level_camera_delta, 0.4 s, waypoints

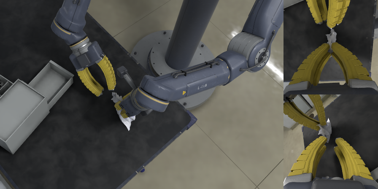R 17 1060 544, 53 59 -60, -83 51 -24, 24. L 74 1052 487, -26 93 26, 70 0 71, 0. Camera 1115, 11 89 45, 99 -12 0

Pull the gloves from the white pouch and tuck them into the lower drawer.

R498494494514533460499 L500500500500500500501
